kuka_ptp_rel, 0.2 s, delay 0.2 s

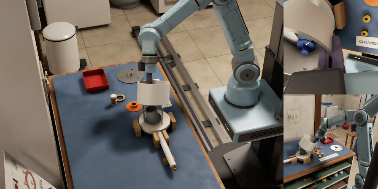R joints 17 16 25 104 10 59 -24, 535 114 1029, 16 47 -87, 3 -88 -47, 3. Torso joints 427. Camera 911 1550 2172, -18 -76 -62, -97 26 -3

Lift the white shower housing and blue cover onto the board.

PTP_REL {A1 -0.33, A2 -0.60, A3 -0.23, A4 -0.47, A5 -1.00, A6 0.78, A7 0.69}
GRIP(0.0)
